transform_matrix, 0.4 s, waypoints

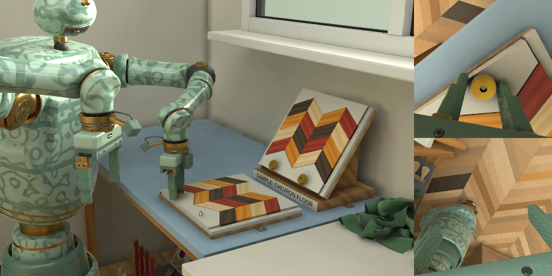R 417 -382 215, 0 0 -100, 0 -100 0, 110. L 424 29 42, 1 1 -100, 5 100 1, 38. Base. Camera 925 -1315 628, -28 92 -29, 96 29 0
right matrix: 1.000 0.002 -0.001 0.417 0.002 -1.000 -0.001 -0.382 -0.001 0.001 -1.000 0.215; gripper: 0.110
left matrix: -0.999 0.048 0.007 0.424 0.048 0.999 0.005 0.029 -0.007 0.006 -1.000 0.042; gripper: 0.038
base: 0.000 0.000 0.000

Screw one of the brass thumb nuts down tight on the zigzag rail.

right matrix: 1.000 0.002 0.000 0.417 0.002 -1.000 -0.001 -0.382 0.000 0.001 -1.000 0.215
left matrix: -0.799 -0.601 0.006 0.424 -0.601 0.799 0.006 0.029 -0.008 0.001 -1.000 0.042; gripper: 0.019
